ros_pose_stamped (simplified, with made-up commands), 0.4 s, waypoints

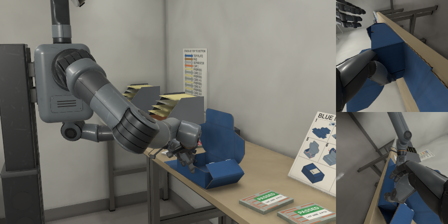R 479 -67 895, 37 19 -91, -5 98 18, 46, tips 17 16 123, 26 78 124, 6 78 124, -15 78 121. L 597 152 841, 87 10 -48, -12 99 -2, 0, tips 13 -35 124, 23 -47 124, 6 -45 63, -14 -43 56. Base. Camera -1 -1288 1344, 31 93 -18, 95 -31 -2
right_pose: {position: {x: 0.4786, y: -0.0670, z: 0.8955}, orientation: {x: -0.007, y: 0.977, z: 0.094, w: 0.189}}
right_gripper: {position: 0.0458}
right_thumb: {thumb_x: 0.0170, thumb_y: 0.0156, thumb_z: 0.1233}
right_index: {index_x: 0.0264, index_y: 0.0780, index_z: 0.1245}
right_middle: {middle_x: 0.0056, middle_y: 0.0778, middle_z: 0.1243}
right_ring: {ring_x: -0.0154, ring_y: 0.0784, ring_z: 0.1212}
left_pose: {position: {x: 0.5966, y: 0.1520, z: 0.8414}, orientation: {x: -0.055, y: 0.859, z: 0.023, w: 0.509}}
left_gripper: {position: 0.0000}
left_thumb: {thumb_x: 0.0131, thumb_y: -0.0352, thumb_z: 0.1239}
left_index: {index_x: 0.0235, index_y: -0.0473, index_z: 0.1239}
left_middle: {middle_x: 0.0056, middle_y: -0.0447, middle_z: 0.0634}
left_ring: {ring_x: -0.0136, ring_y: -0.0432, ring_z: 0.0560}
base: {forward: 0.0000, left: 0.0000, turn_left: 0.000}

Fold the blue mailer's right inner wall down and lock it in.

right_pose: {position: {x: 0.5404, y: -0.1270, z: 0.9135}, orientation: {x: -0.036, y: 0.963, z: 0.207, w: 0.171}}
right_gripper: {position: 0.0460}
right_thumb: {thumb_x: 0.0171, thumb_y: 0.0155, thumb_z: 0.1233}
right_index: {index_x: 0.0262, index_y: 0.0781, index_z: 0.1243}
right_middle: {middle_x: 0.0056, middle_y: 0.0779, middle_z: 0.1243}
right_ring: {ring_x: -0.0156, ring_y: 0.0789, ring_z: 0.1208}
left_pose: {position: {x: 0.5951, y: 0.1528, z: 0.8318}, orientation: {x: -0.047, y: 0.848, z: 0.027, w: 0.528}}
left_thumb: {thumb_x: 0.0194, thumb_y: -0.0636, thumb_z: 0.1125}
left_index: {index_x: 0.0216, index_y: -0.0240, index_z: 0.1105}
left_middle: {middle_x: 0.0056, middle_y: -0.0448, middle_z: 0.0633}
left_ring: {ring_x: -0.0134, ring_y: -0.0433, ring_z: 0.0560}
base: {forward: 0.0001, left: 0.0000, turn_left: 0.000}
